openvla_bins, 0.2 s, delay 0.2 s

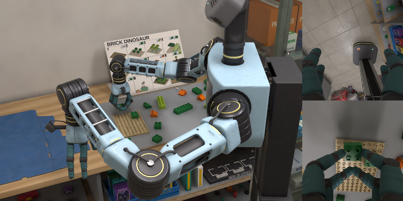R -134 30 1868, 5 86 50, 92 -23 31, 24, tips 19 -19 130, 19 21 131, -19 5 126, -19 -5 126. L -197 172 1166, 4 87 49, 9 -49 87, 112, tips 19 66 131, 19 -66 131, -19 -66 131, -19 66 131. Base. Camera 1012, -4 -87 -49

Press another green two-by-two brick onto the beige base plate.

128 129 128 128 128 128 22 128 128 128 128 128 128 128 128 128 128 128 128 128 128 128 128 128 128 255 128 128 128 128 128 128 128 128 128 128 128 128 128 128 128
